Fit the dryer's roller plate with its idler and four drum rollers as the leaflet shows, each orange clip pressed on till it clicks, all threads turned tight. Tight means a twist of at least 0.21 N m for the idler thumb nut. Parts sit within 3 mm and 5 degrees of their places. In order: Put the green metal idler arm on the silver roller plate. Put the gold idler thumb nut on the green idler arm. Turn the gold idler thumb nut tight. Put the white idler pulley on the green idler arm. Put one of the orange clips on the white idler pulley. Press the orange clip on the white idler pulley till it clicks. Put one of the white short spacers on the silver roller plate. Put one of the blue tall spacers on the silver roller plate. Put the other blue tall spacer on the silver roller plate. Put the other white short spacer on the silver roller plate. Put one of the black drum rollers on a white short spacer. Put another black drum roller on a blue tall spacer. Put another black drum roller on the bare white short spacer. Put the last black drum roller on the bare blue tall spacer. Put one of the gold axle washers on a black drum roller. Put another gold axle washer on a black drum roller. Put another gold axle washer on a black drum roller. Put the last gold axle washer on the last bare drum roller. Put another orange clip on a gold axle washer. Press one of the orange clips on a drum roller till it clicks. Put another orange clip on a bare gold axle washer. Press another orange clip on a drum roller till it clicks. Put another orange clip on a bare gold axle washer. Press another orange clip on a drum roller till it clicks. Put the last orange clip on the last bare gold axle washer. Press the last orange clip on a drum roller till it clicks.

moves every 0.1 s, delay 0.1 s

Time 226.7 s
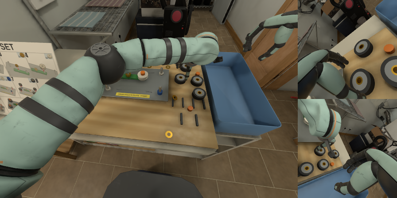C555 R575552322500600500462500592034t512516605i518562605m503562605e624543251 L538596352500600500522500402072t513503604i518418605m504419605e472544302 E507542

L498518499t500494500i500507500m500505500
L497519499t500494500i500507500m500505500
L498515499t500494500i500507500m500505500
L498511499t499494500i500507500m500505500
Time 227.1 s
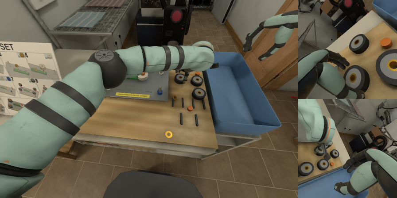C555 R575552322500600500462500592034t512516605i518562605m503562605e624543251 L537604352500600500522500402060t513497604i518425605m504423605e472547302 E507542

L498507499t499494500i500506500m500505500
Lt500499500i500501500m500505500
Lm500505500
Lt500498500i500502500m499500500
Lt500493500i500505500m500501500
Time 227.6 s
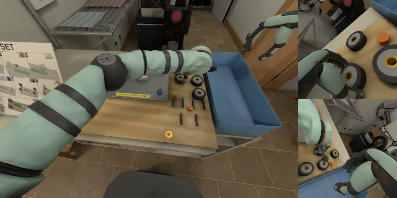C555 R575552322500600500462500592034t512516605i518562605m503562605e624543251 L537607353500600500522500402054t513495604i518429605m504429605e473550302 E507542

Lt500489500i500507500m500501500
Lt500487500i500508500m500503500
hold
Li499509500m500504500
L498498499
L496492498
L492485498
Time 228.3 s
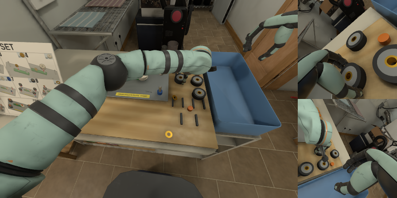C555 R575552322500600500462500592034t512516605i518562605m503562605e624543251 L537606352500600500522500402051t512493605i518430605m503429605e473550302 E507542

L481479496
L470476493
L460477492e459480511
L453479491
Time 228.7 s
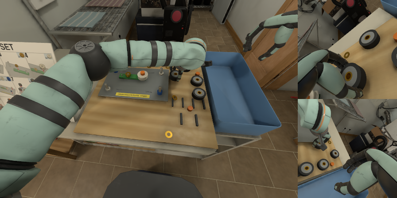C555 R575552322500600500462500592034t512516605i518562605m503562605e624543251 L527598351501600501521501402051t512493605i517430605m503429606e462544305 E507542

L450481490
L449484490499500501500
L449486491
L449488491
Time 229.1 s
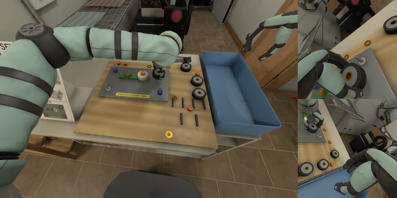C555 R575552322500600500462500592034t512516605i518562605m503562605e625543251 L506591347501600501521501402051t512493605i517430605m503429606e440536308 E507542

L448489490
L447491490
L447493490
L447494490
